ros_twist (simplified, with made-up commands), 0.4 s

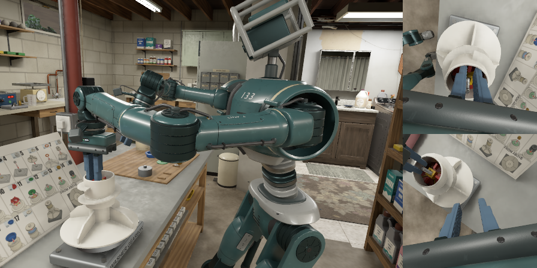R 469 -73 289, 39 16 -91, 38 -92 0, 31. L 540 73 228, 0 0 -100, 91 -42 0, 13. Base. Camera 397 760 507, -20 -95 -22, -98 19 5

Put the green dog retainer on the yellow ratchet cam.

right_twist: {linear: {x: 0.000, y: 0.000, z: 0.000}, angular: {x: 0.00, y: 0.00, z: 0.00}}
right_gripper: {position: 0.031}
left_twist: {linear: {x: 0.003, y: -0.015, z: 0.102}, angular: {x: 0.19, y: -0.13, z: -0.76}}
left_gripper: {position: 0.040}
cmd_vel: {linear: {x: 0.000, y: 0.000}, angular: {z: 0.000}}
